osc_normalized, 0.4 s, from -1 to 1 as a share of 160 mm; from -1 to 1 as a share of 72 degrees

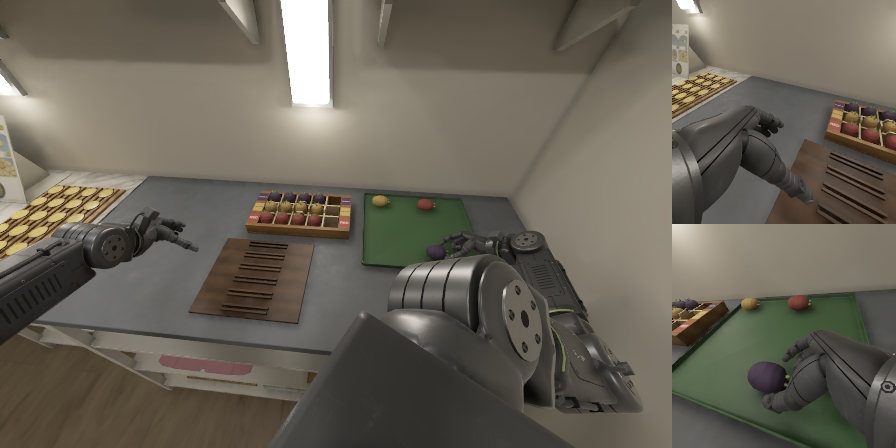R 114 -635 894, 61 46 -65, 49 -86 -14, 34, tips 13 7 105, 13 72 106, 6 36 62, -8 34 56, -18 33 50. L 614 -185 1032, -19 -58 -80, -97 22 7, 81, tips 13 10 103, 18 -89 104, 3 -90 105, -11 -90 102, -24 -88 86. Base. Head -54 45. Camera 100 -69 1472, 41 -57 -71, -81 -59 0

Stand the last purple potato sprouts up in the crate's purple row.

[0.003, -0.001, -0.013, 0.000, 0.000, 0.000, 0.19, -0.002, 0.016, 0.000, 0.001, -0.014, 0.000, 0.000, 0.000, 0.000, 0.000, 0.000, 0.000, 0.000, 0.000, 0.000, 0.000, 0.000, 0.000, 0.000, 0.000, 0.000, -1.00, 0.000, 0.000, 0.000, 0.000, 0.000, 0.000, 0.000, 0.000, 0.000, 0.000, 0.000, 0.000, 0.000, 0.000, 0.000, 0.000, 0.000, 0.000, 0.000, 0.000]
